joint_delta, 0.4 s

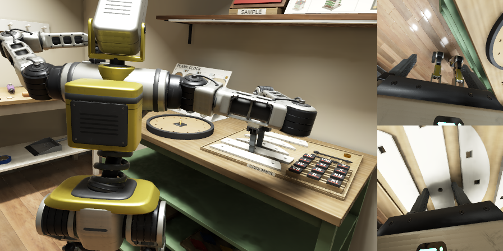R joints 103 115 -102 121 -95 93 -45, 234 -488 25, 0 0 -100, 79 -62 0, 56. L joints 114 47 -91 117 -68 97 -109, 360 162 171, 0 0 -100, 0 -100 0, 110. Torso joints 345. Base. Camera -744 -204 388, 96 -2 -29, 1 -100 8

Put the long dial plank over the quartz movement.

R506480558503535556520490 L500500500500500500499500 B500500500
